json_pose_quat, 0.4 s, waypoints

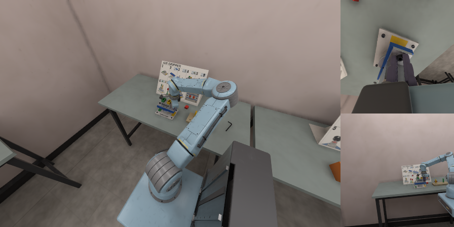R 234 -463 88, 1 0 -100, -56 83 -1, 11. Camera -24 112 684, 31 -61 -73, -89 -45 0
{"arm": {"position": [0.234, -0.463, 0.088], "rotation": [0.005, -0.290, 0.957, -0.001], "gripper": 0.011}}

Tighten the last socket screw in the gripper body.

{"arm": {"position": [0.231, -0.462, 0.088], "rotation": [0.001, -0.233, 0.972, 0.002], "gripper": 0.000}}
